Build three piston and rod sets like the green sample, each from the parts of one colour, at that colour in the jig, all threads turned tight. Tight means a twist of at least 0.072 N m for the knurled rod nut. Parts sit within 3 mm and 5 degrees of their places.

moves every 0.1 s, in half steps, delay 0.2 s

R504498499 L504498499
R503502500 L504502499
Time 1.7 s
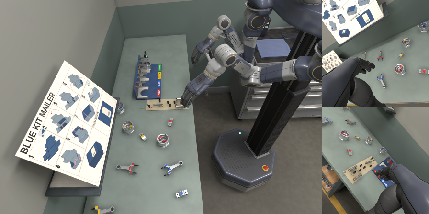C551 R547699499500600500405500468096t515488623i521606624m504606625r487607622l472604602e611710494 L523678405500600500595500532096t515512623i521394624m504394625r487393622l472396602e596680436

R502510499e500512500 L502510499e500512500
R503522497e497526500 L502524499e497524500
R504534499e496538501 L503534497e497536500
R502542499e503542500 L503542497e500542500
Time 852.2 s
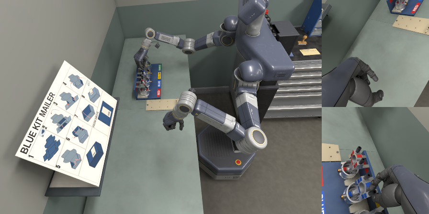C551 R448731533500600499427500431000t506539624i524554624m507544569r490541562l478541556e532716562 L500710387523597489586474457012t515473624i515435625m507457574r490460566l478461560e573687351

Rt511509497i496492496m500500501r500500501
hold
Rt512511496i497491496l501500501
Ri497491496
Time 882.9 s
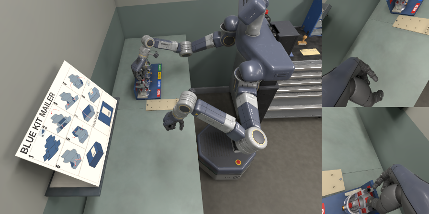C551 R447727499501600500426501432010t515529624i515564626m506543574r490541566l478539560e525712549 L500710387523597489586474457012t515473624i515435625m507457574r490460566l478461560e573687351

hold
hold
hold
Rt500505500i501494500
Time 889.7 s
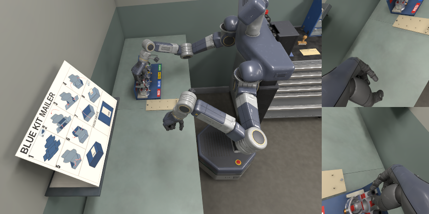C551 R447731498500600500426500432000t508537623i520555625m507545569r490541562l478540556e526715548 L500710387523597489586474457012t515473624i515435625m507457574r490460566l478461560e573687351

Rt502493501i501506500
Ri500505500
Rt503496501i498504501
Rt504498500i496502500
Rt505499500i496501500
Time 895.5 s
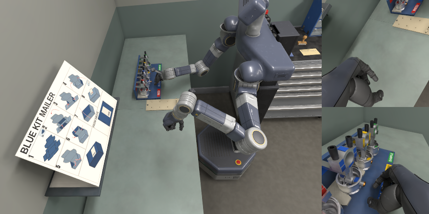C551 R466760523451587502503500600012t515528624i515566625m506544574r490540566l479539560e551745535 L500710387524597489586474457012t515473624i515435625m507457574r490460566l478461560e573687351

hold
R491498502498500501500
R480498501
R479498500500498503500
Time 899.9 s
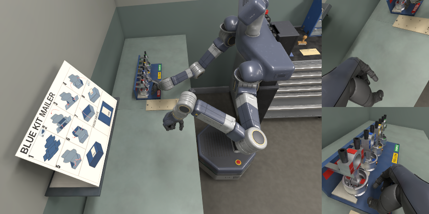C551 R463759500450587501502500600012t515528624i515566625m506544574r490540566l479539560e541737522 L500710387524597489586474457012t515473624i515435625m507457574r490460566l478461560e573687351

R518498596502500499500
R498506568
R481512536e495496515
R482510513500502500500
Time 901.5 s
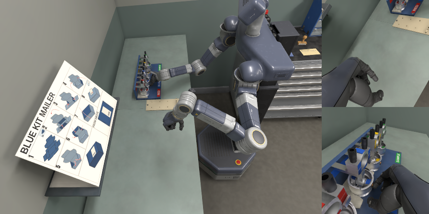C551 R459760522451587502503500600012t515528624i515566625m506544574r490540566l479539560e546741533 L500710387523597489586474457012t515473624i515435625m507457574r490460566l478461560e573687351

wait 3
R523496502
R542492508
R544492541500498503500
R537494576
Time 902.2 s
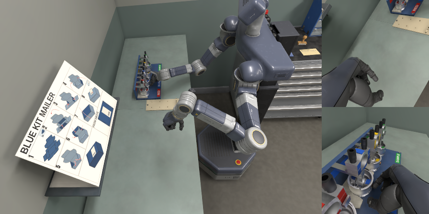C551 R460759522451587501503500600012t515528624i515566625m506544574r490540566l479539560e547742534 L500710387524597489586474457012t515473624i515435625m507457574r490460566l478461560e573687351

R528496595500500500500
R516498595e535512531
R497506566
R479512534
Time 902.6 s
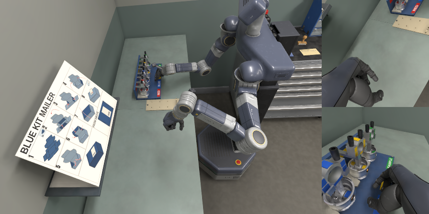C551 R468758536450586501502500600012t515528624i515566625m506544574r490540566l479539560e557748539 L501710387523597489586474457012t515473624i515435625m507457574r490460566l478461560e573687351

R482508513
hold
R501498502
hold
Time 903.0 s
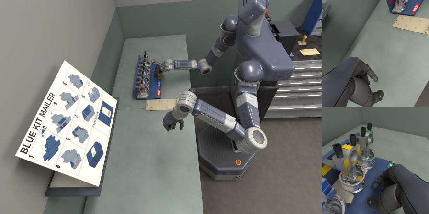C551 R466760545450587501502500600012t515528624i515566625m506544574r490540566l479539560e558748542 L500710387523597489586474457012t515473624i515435625m507457574r490460566l478461560e573687351

hold
R493500501
R483500502
R479500503500502500500
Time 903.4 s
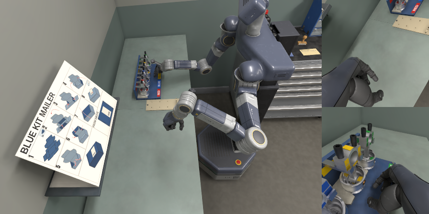C551 R466760546450587501502500600012t515528624i515566625m506544574r490540566l479539560e558747542 L500710387523597489586474457012t515473624i515435625m507457574r490460566l478461560e573687351

R479498503
R484498503
R490498504
R496500501
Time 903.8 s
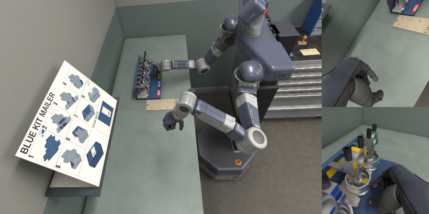C551 R461760546450587502503500600012t515528624i515566625m506544574r490540566l479539560e554745542 L500710387523597489586474457012t515473624i515435625m507457574r490460566l478461560e573687351

hold
hold
hold
R525494502t500491500i500509500
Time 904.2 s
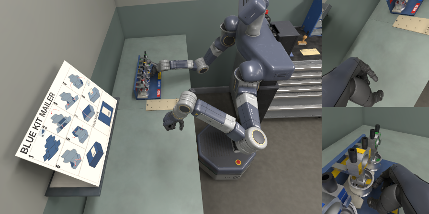C551 R459760546450587502503500600012t515528624i515566625m506544574r490540566l479539560e553745542 L500710387523597489586474457012t515473624i515435625m507457574r490460566l478461560e573687351

R548484500t500483500i500517500
R561466500t500476500i500524500
R562450501t500474500i500526500
R559440501t501478499i500521499
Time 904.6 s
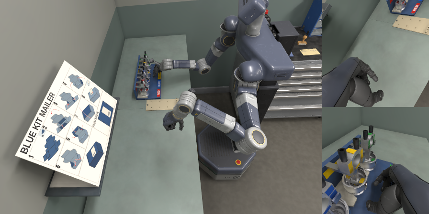C551 R464758546450587502503500600023t515520624i515574625m506544574r490540566l479539560e556747542 L500710387524597489586474457012t515473624i515435625m507457574r490460566l478461560e573687351

R554438501t500485499i500513499e499498508
R547444502t500491498i500507498
R538454501t500496499i500504499
R523472502
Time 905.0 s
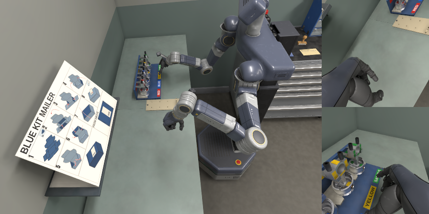C551 R478745545450586502503500600068t515490624i515603625m506544574r490540566l479539560e560748542 L500710387523597489586474457012t515473624i515435625m507457574r490460566l478461560e573687351

hold
hold
R501500502
hold
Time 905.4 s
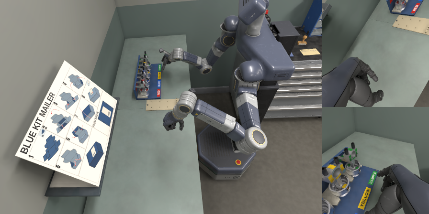C551 R482740545450587502503500600072t515488623i515606624m506544574r490540566l479539560e559748543 L500710387523597489586474457012t515473624i515435625m507457574r490460566l478461560e573687351

hold
hold
hold
hold
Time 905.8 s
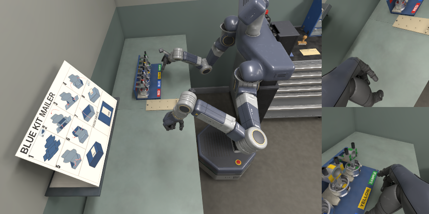C551 R482740545450587502503500600072t515488623i515606624m506544574r490540566l479539560e559748543 L500710387523597489586474457012t515473624i515435625m507457574r490460566l478461560e573687351

hold
hold
hold
hold
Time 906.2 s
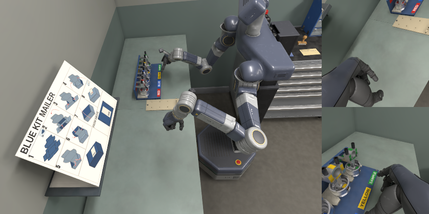C551 R482740545450587502503500600072t515488623i515606624m506544574r490540566l479539560e559748543 L500710387523597489586474457012t515473624i515435625m507457574r490460566l478461560e573687351

done
